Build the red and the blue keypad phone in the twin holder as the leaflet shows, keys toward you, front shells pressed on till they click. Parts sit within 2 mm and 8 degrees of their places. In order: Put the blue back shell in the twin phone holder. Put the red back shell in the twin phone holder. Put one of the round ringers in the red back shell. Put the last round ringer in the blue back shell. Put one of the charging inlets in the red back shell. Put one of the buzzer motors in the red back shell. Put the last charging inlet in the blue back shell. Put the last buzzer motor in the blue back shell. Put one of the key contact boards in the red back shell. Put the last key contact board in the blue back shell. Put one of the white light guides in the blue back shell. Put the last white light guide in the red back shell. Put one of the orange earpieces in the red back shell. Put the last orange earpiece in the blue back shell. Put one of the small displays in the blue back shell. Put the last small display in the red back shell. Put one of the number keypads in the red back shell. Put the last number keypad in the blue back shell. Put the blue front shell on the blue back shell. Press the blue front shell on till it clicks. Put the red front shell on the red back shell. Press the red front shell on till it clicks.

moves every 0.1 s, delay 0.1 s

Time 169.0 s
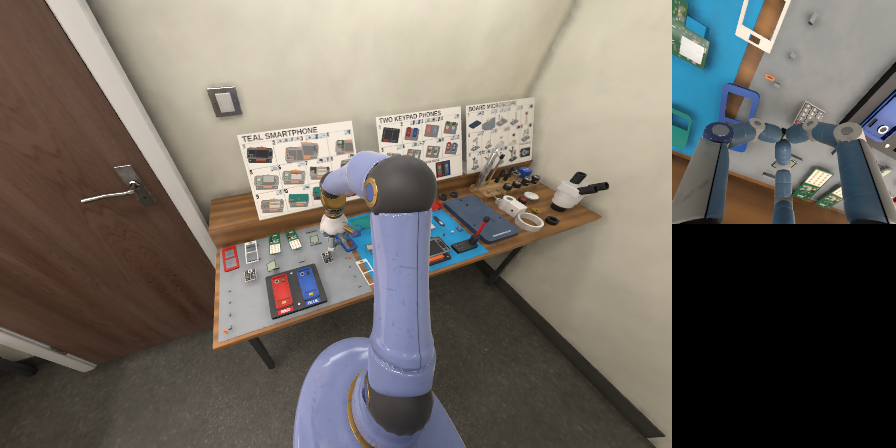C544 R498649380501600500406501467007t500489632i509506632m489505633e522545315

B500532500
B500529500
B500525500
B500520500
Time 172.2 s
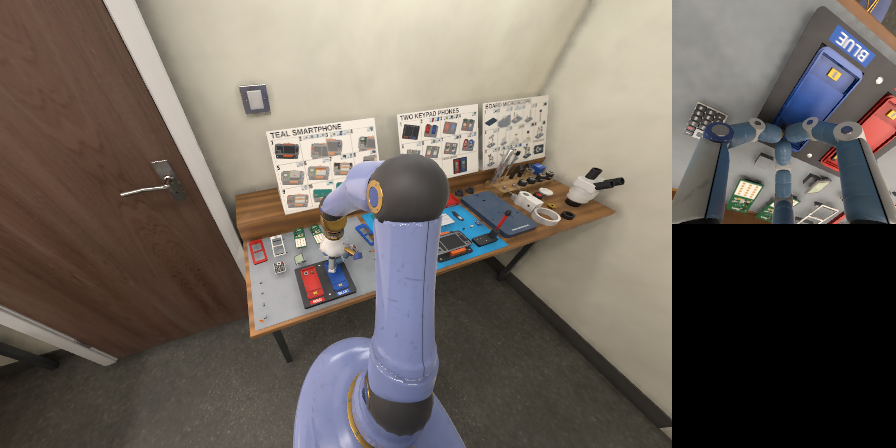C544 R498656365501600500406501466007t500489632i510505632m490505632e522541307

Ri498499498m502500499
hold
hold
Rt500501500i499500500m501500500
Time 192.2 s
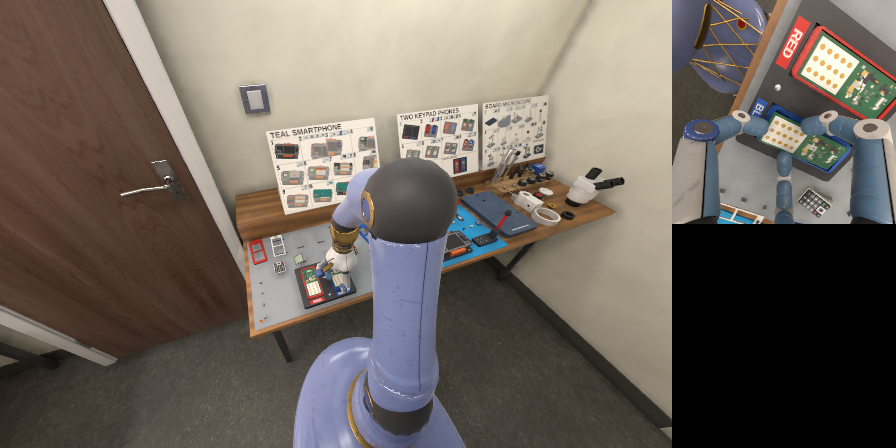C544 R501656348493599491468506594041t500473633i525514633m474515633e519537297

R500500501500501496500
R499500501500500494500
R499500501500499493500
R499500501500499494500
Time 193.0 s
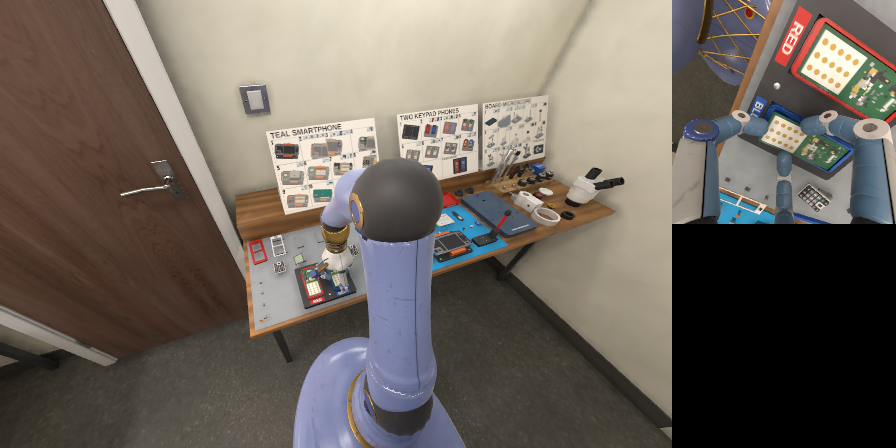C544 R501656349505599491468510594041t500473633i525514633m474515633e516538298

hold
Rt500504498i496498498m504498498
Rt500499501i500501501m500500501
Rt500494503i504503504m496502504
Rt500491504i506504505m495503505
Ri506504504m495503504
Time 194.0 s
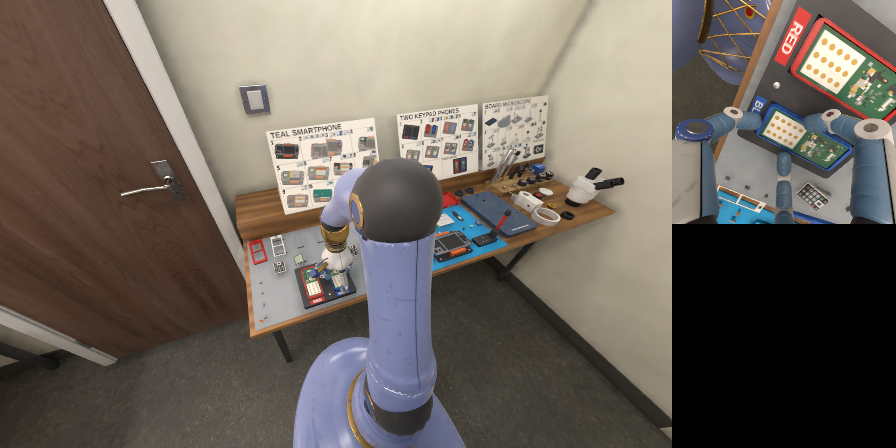C544 R501656349505600491468510594053t500464637i528516636m469518637e516538298

Ri507505503m501499499
R500500500500500500500
R500496500501500501500i499500500
R500493500503500502500i497498499
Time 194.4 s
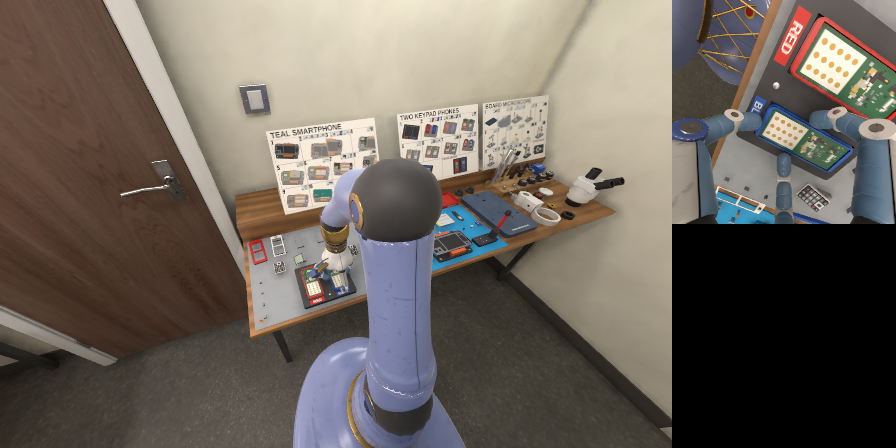C544 R501656349505600491468510594059t500464637i534520638m468518637e516538298

R500491499504500502500
R500491499505500502500
R500491499504500502500
R500493500503500502500
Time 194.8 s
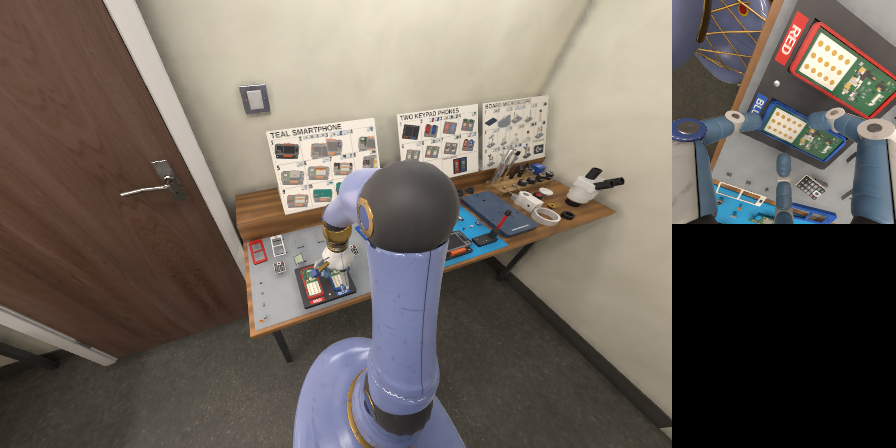C544 R501653349502600496468505595057t500464637i532519638m468518637e518536293

hold
hold
hold
R510497505t500504497i495497495m505497496
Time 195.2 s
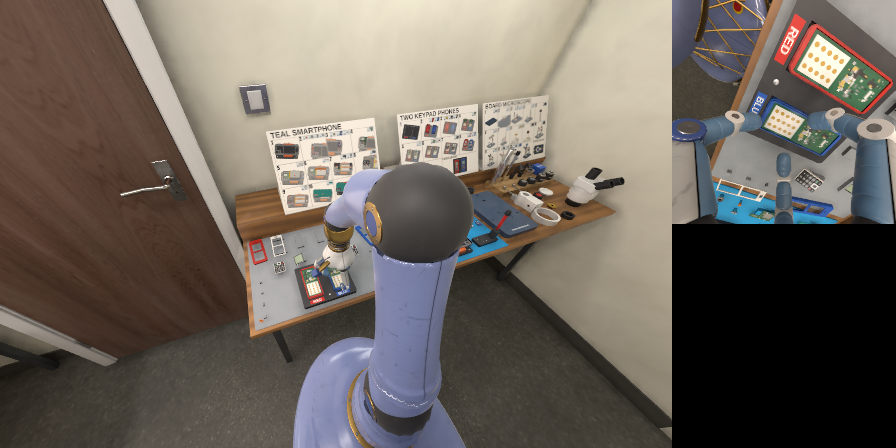C544 R501651349500600499468501595057t500464637i532518638m468518637e519535291

R521493511t500511496i490494495m510494496
R533493517500499500500t500511496i490494496m511494496
R540495521500498499500i492495499
R544498523500498499500t500503499m504498499
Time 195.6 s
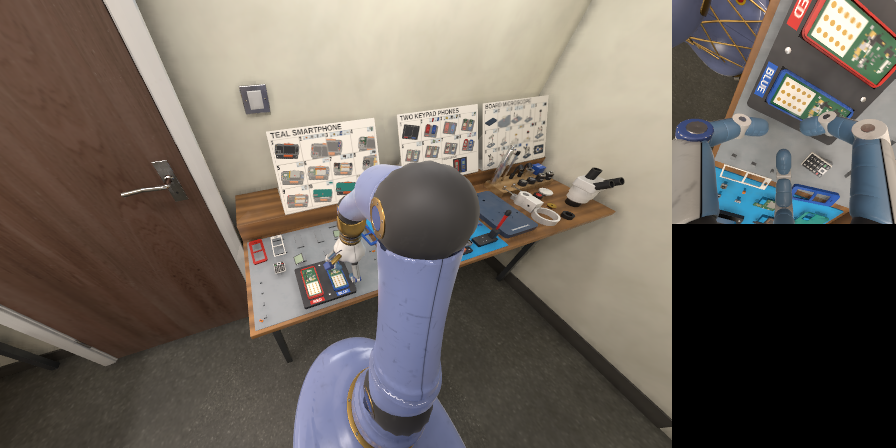C544 R511649355500600499467501594035t500474633i523513633m478513633e521535292

R545499524500498500500t500502500i498499500
R545500523500498500500t500492502i498499499m502499499
R545501523500498499500t500502500i500500499m501500500
R543505522501498499500
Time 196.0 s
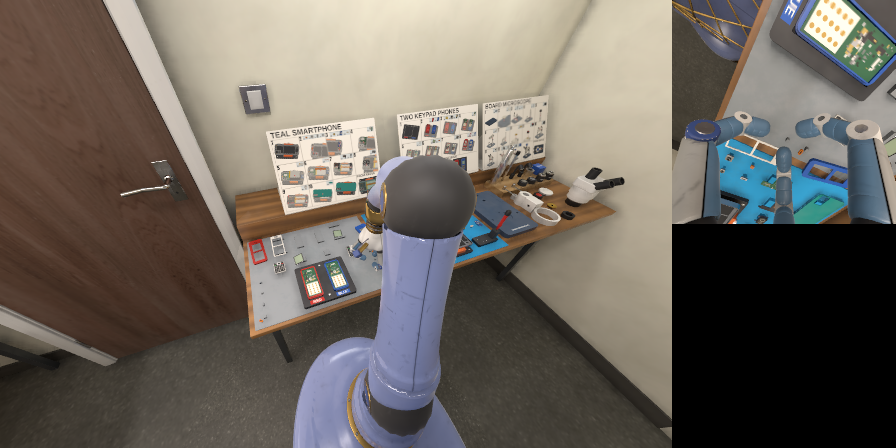C544 R530648365500600499464501593032t500473634i519511633m481511632e524537299

R540508521501498499500t500505499
R531510516
R521509511500499500500i500500501
R510505505
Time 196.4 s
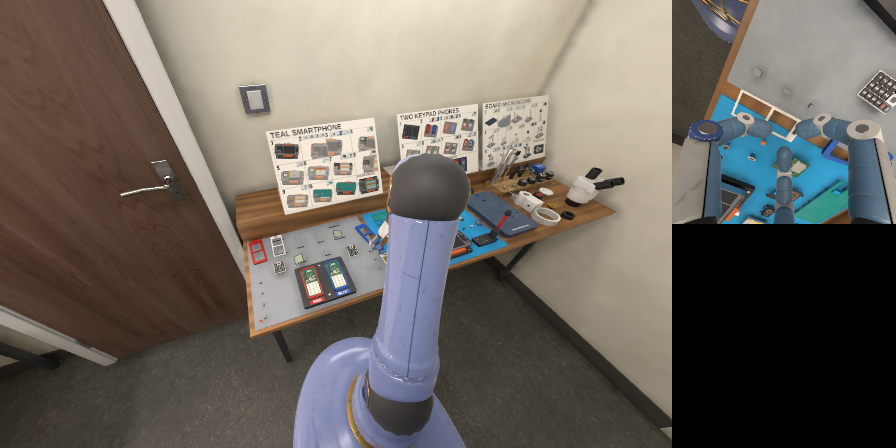C544 R545652372500600499462501592029t500477633i519511632m481511632e528541308

hold
R500500500
R500500500
R500502500
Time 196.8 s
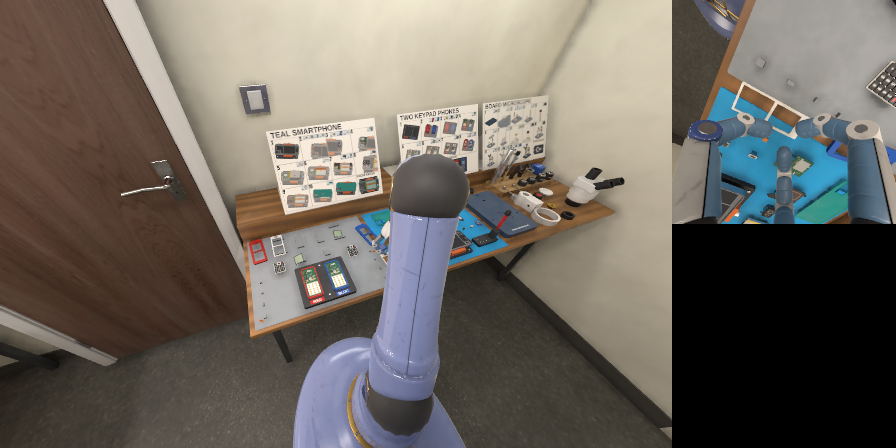C544 R547652374500600499461501592029t500477633i520511633m481511632e529543310

R500510500
R500519501
R501522502
R500519500
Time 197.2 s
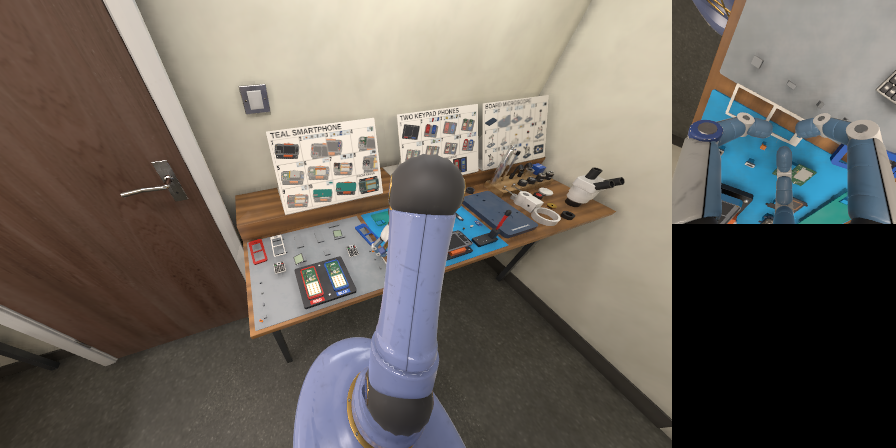C544 R547658374500600499461501592029t500477633i520511633m481511632e530544313

R499511498501499500500
R497504495501497500500
R495502491500495500500
R494502489499494500500m499500501
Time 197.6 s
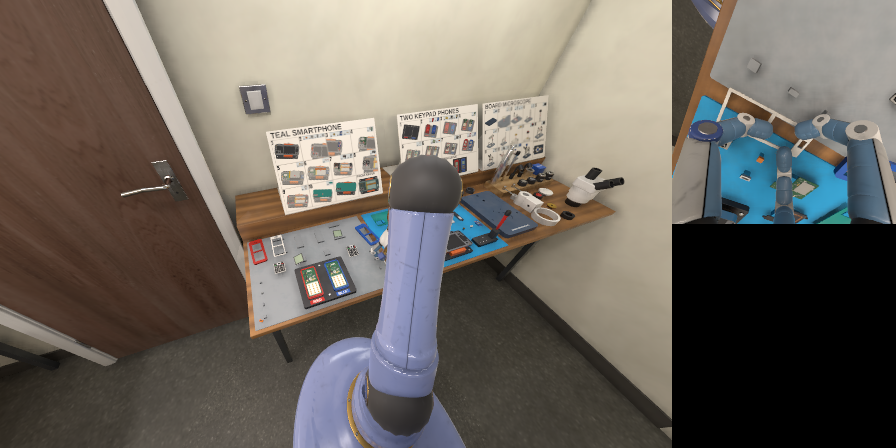C544 R546661373500600500459500591027t500478632i518511632m481511632e530545315

R495502490499495500500i502500501
R496501493500496500500i503500501
R497494495
R499485497t500499501i503501502
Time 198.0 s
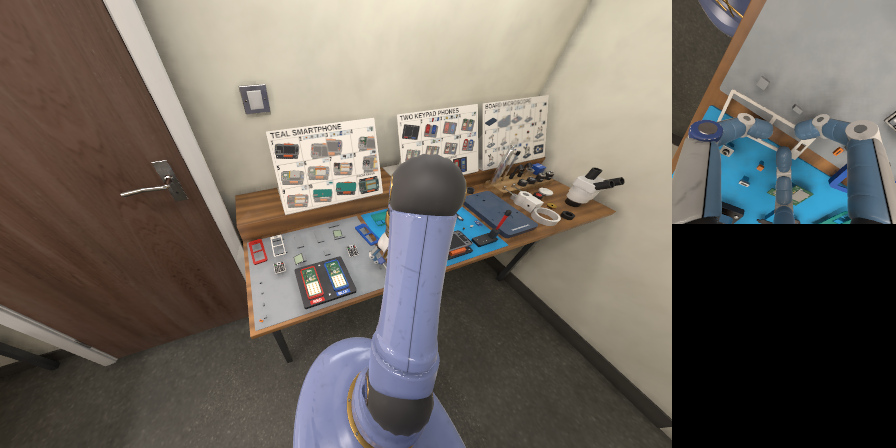C544 R544661369500600500453500588028t500478632i519511632m481511632e530544312

R500480500i501501500
R500481501i499500500
R500488500
hold
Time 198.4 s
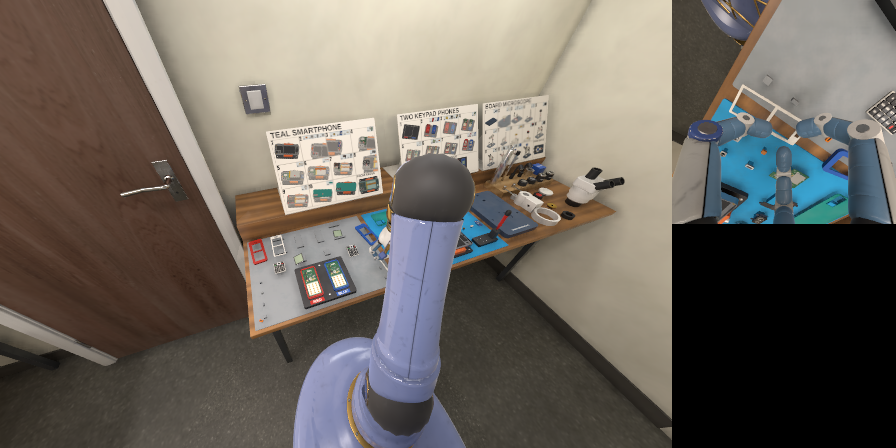C544 R544654369500600500453500588030t500477633i520511633m480511633e529541307

hold
hold
R504496494500501500500t500495500i505503500m495503500
R508493488500502500500t500490501i510506502m491506502
R509493484500503500500t500490502m491505502
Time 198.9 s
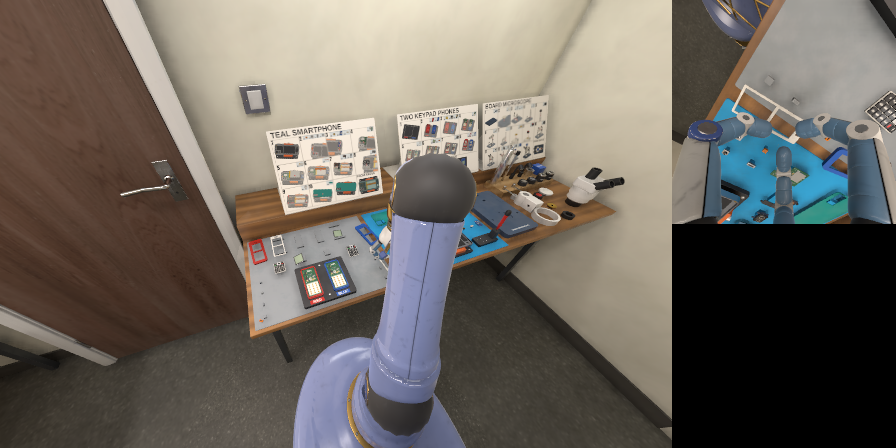C544 R545653368500600500453500588031t500476633i520512633m480512633e529540306

R508496486500503500500i506504502
R508499486499503500500
R508501488
R505501492500501500500
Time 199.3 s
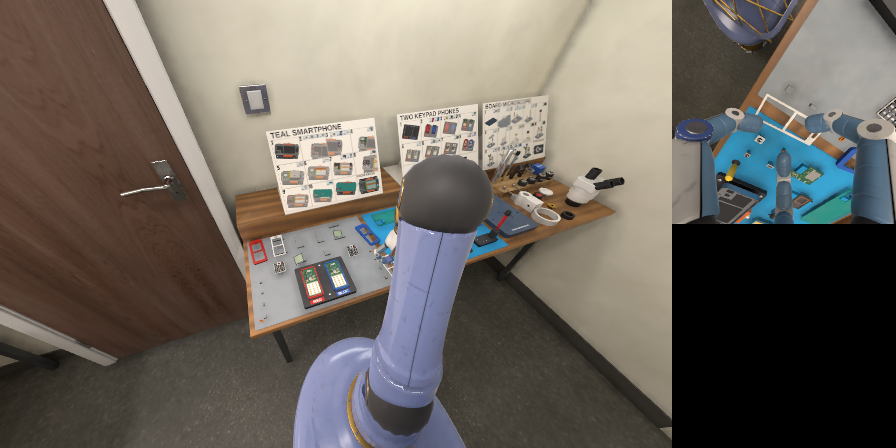C544 R548651362500600500457500590051t500466635i529517635m471516635e530538301

R502500497500501500500
hold
hold
R500511500
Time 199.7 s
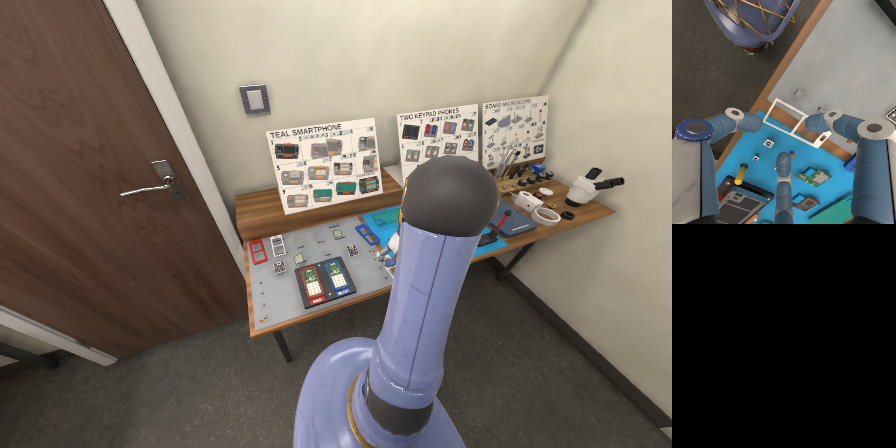C544 R550651360500600500458500591051t500466635i529517635m471517635e530538300

R501522500
R501525500
R500521500
R500512500
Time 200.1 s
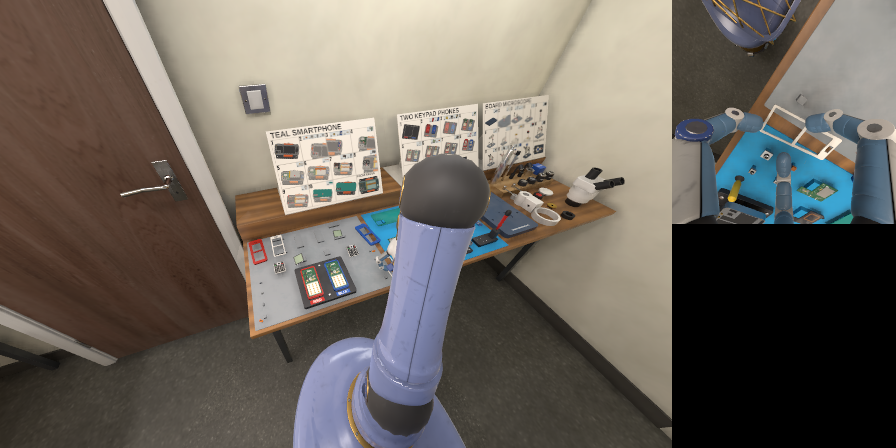C544 R550659360500600499458501591051t500466635i529517635m471517635e531540305

R500504500
hold
Ri501500502m499501502
Rt500503498i498498499m502499499
Ri498499499
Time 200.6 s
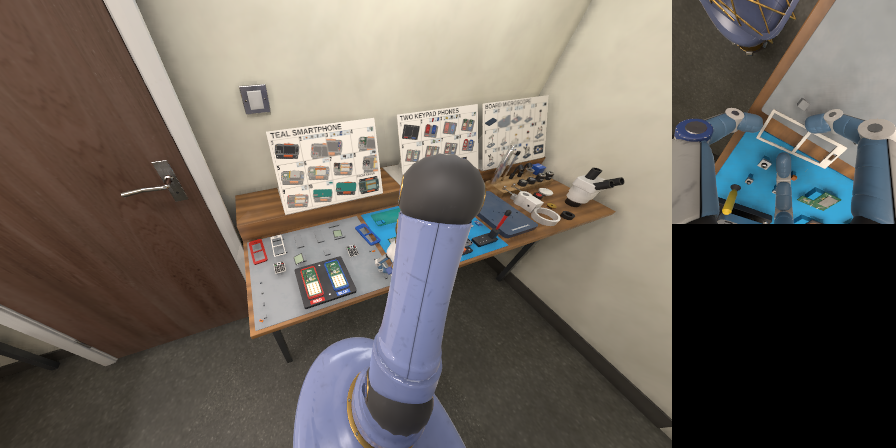C544 R550661360500600500458500591051t500466635i529517634m471516634e531541307

Rt500504497i495497498m505497498
Rm505498499
Rt500503499i496497499m504498499
Rt500502499
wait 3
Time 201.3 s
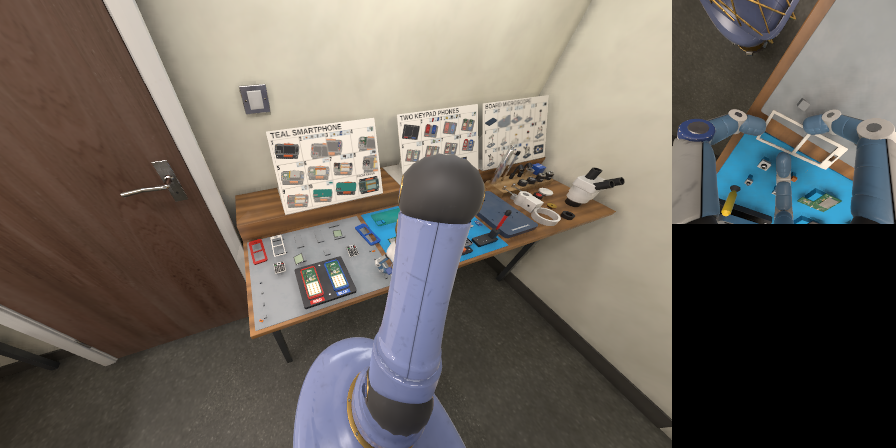C544 R550661360500600500458500591045t500470632i527515633m473515633e531541307

hold
R500500499
R500496499
R500491500i495499498
R500486500t500500501i498501500m502500500
R500485500
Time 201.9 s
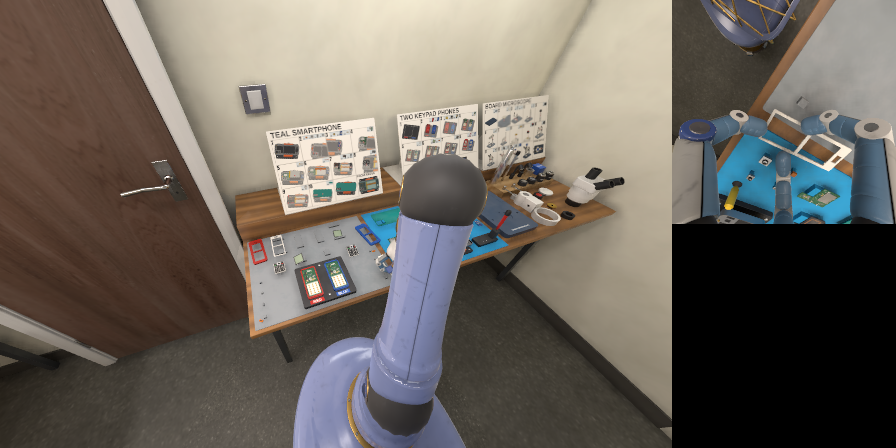C544 R550659360500600500458500591042t500472631i526514632m474514632e531540305

hold
R500497500m502500500
hold
hold
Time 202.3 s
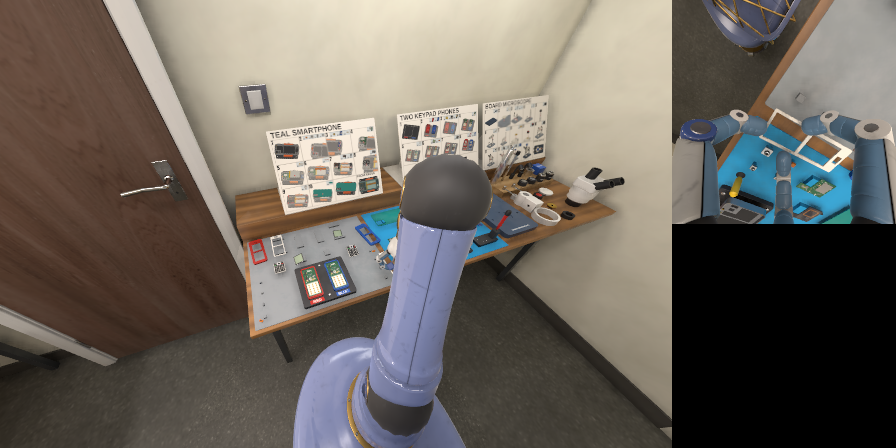C544 R550656360500600499458500591042t500471632i526515633m474514633e531539303

R497500500i498500500
R492499499500501500500m502500499
R487499499501502500500
R482499498501502500500i500499500
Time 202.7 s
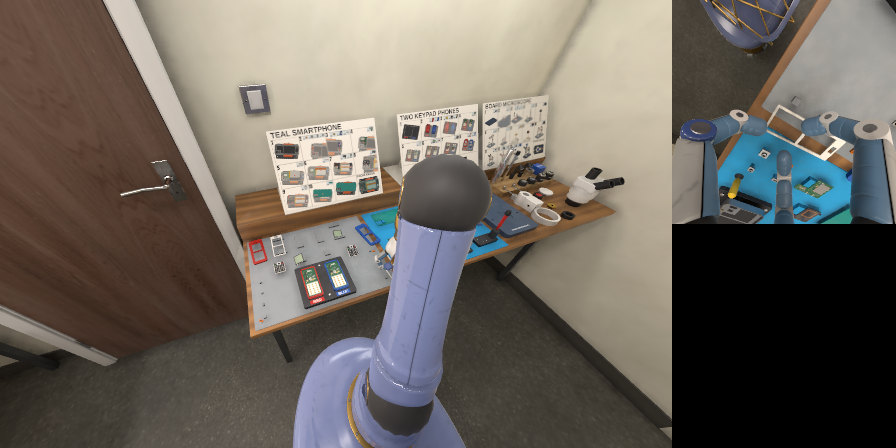C544 R548656360500600499458501591041t500471632i524515633m475514633e530539302

R479499498500502500500i501500500m499500500
R477499498500503500500
R477500498500503500500
R477501498500502500500
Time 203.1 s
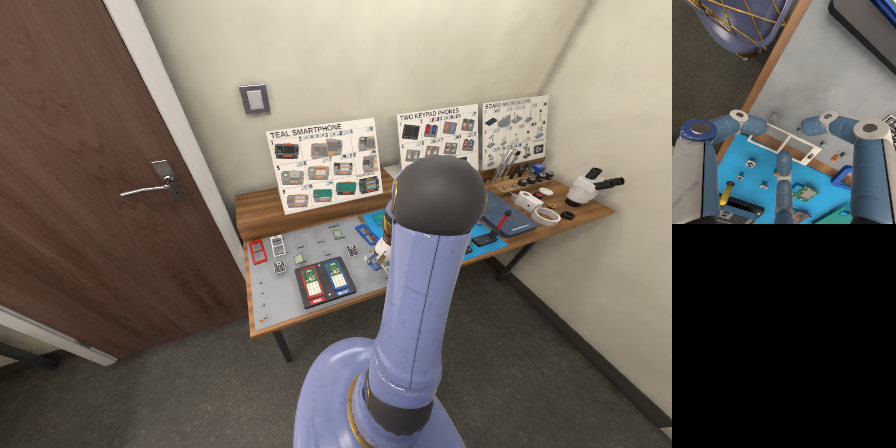C544 R539655359500600500462500593041t500471633i525514633m475514632e527538300

R477502498500502500500
R477502499500502501500
R480506499500502501500
R486510499
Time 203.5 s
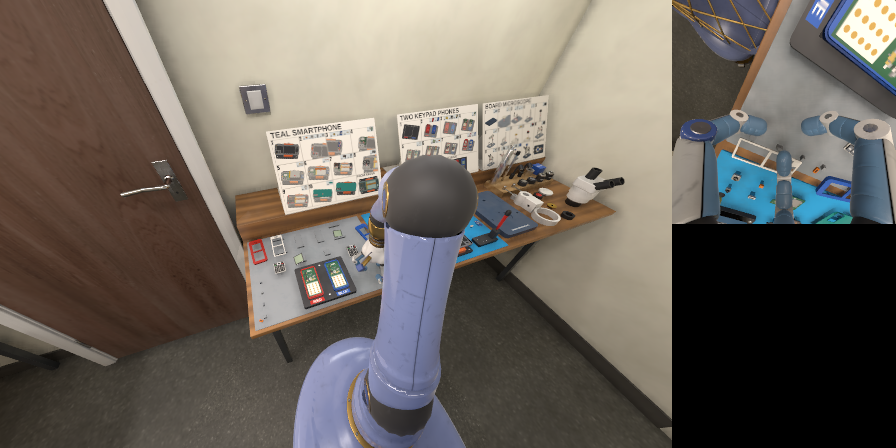C544 R529656358500600500465500594042t500471633i525515633m475514632e525537299

R491511499500501500500
R496510499
R499506499
hold
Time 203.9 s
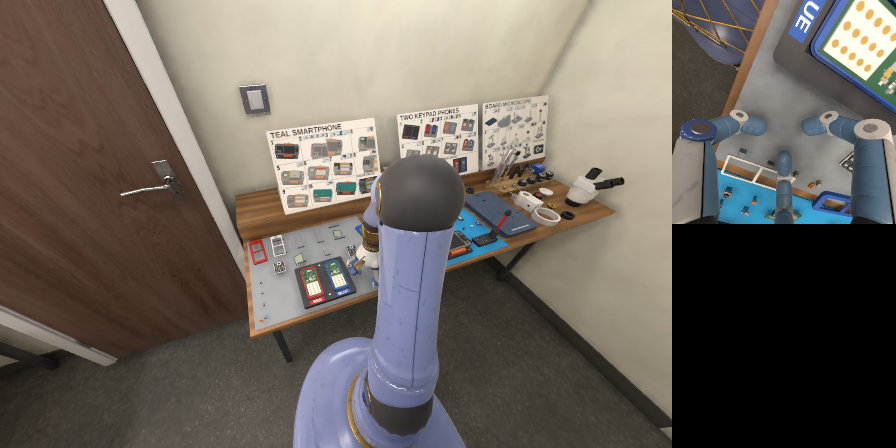C544 R526661358500600500467500594042t500471633i525515633m475514632e523539302

hold
R501489500t500504500i496498500m503498500
R503478502t500505500i495497500m504498500
R513475510500499500500t500505500m504498500
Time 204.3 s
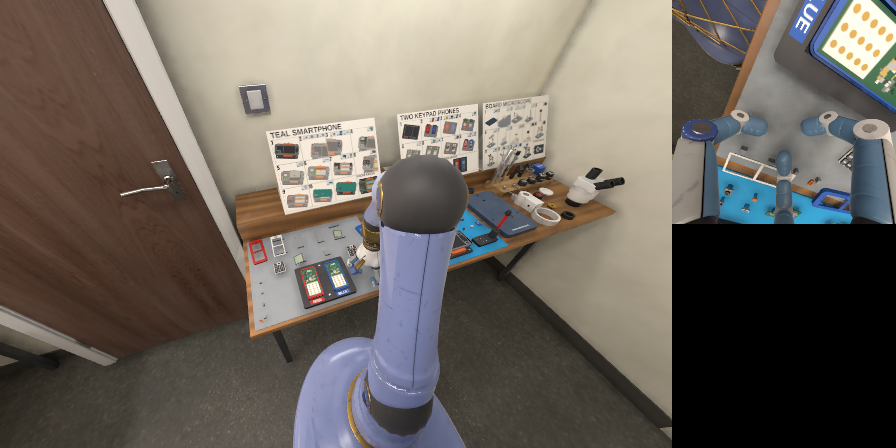C544 R526658358500600500466500594038t500473633i523514633m476514632e523538301

R524480519500498500500t500499500i499499499m501500500
R532490525499498500500t500501499i497498498m503498499
R534498526499497500500t500501500i499499500m501499500
R528504521t500500499i499499500
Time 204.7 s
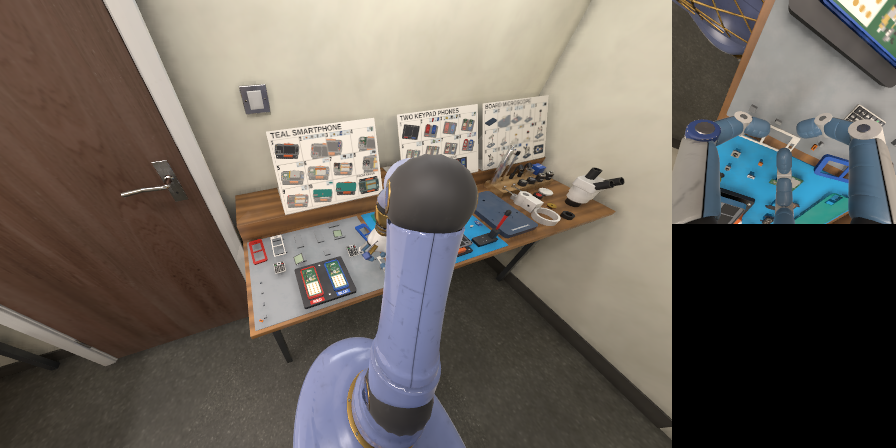C544 R537651366500600500464500593031t500476632i520511632m480512632e526538301

R519505514t500502499i496498498m504498498
R510504507501499499500t500501500i499500500m501500500
Rt500502500i497499499m503498499
Rt500500501i502501501m499500501
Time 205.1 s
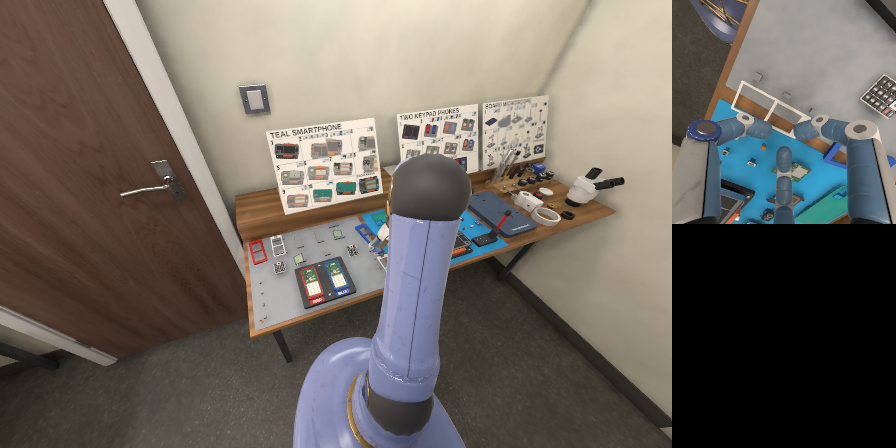C544 R544653371500600500462500592027t500477632i518510631m482511631e528541308

Rt500500501i502501501
R499501500
R499509500m499501501
R499518500
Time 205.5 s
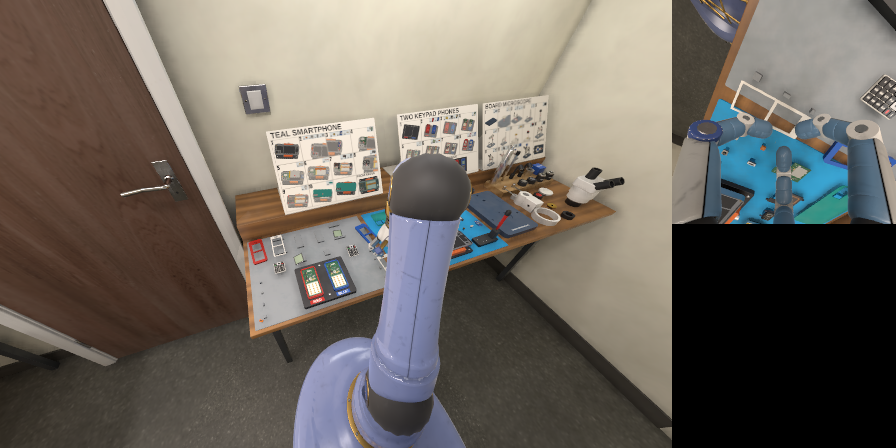C544 R543653371500600500462500592028t500477633i519511632m481511632e528541308

R499521501
R500519500
R502511498500498500500
R503504496500495500500
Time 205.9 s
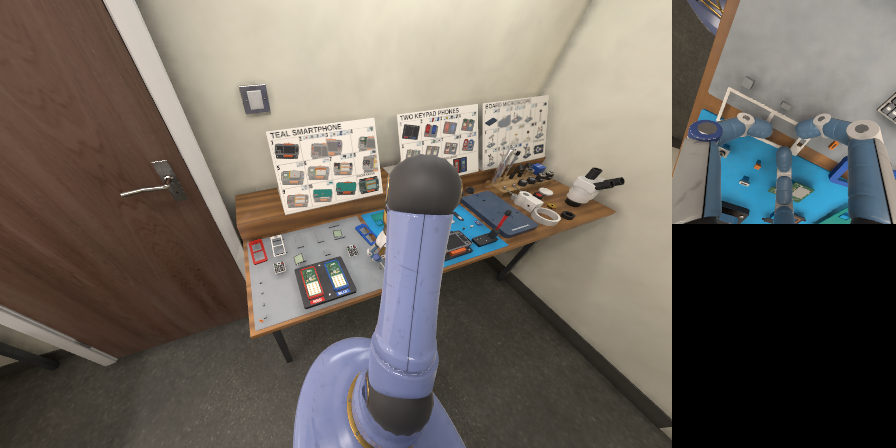C544 R543661371500600500461500592028t500478632i519510632m481511632e529544313

R504502495500494500500
R505500495500494500500i501500501
R503494496m499500501
R501486498t500499501i501500502
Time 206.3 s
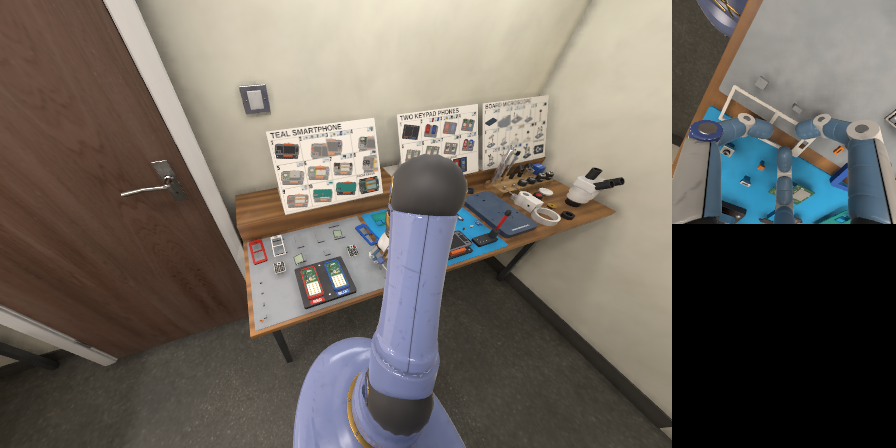C544 R545661370500600500454500589028t500478632i519511632m481511632e530543312

R500480500i500500501
R501480501
R501488500i500500499
R500496500
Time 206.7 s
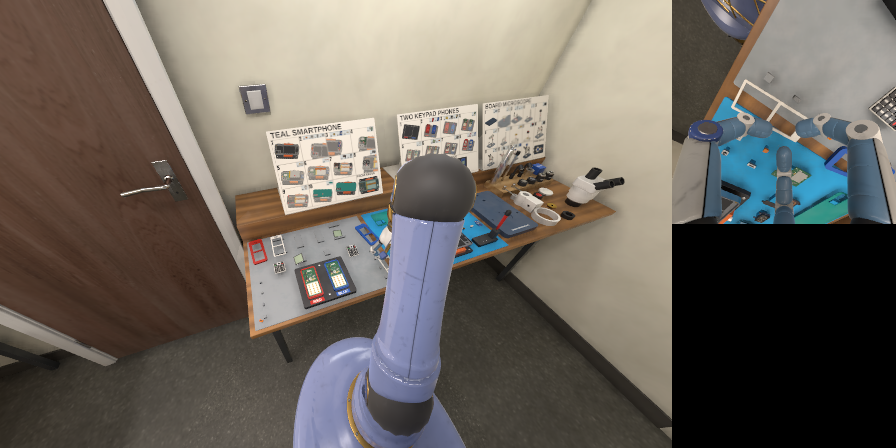C544 R545654369500600500454500589029t500477633i520511633m481511633e529541308

hold
hold
R504496489500502500500t500498500i502501500m497501500
R508493479500504500500t500492500i507504500m493504500
